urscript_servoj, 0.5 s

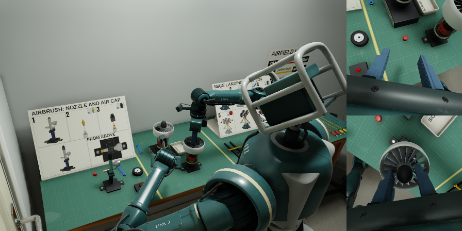R joints 86 36 -80 104 -91 98 35, 443 -125 165, 1 0 -100, 54 -84 0, 38. L joints 49 45 -59 126 -129 64 23, 441 54 124, 45 -54 -71, -76 -65 0, 52. Torso joints 387. Base. Camera -145 720 885, 56 -65 -51, -73 -68 7
servoj([1.5088, 0.6235, -1.3928, 1.8175, -1.5897, 1.7146, 0.6190]) # right
rq_move(166) # right
servoj([0.8601, 0.7780, -1.0313, 2.2052, -2.2567, 1.1146, 0.3950]) # left
rq_move(134) # left
set_torso([0.387])
set_base([0.000, 0.000, 0.0000])

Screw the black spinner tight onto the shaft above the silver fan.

servoj([1.5078, 0.6224, -1.3903, 1.8165, -1.5906, 1.7178, -0.4706]) # right
servoj([0.8609, 0.7781, -1.0304, 2.2055, -2.2553, 1.1148, 0.3950]) # left
set_base([0.000, 0.000, -0.0001])
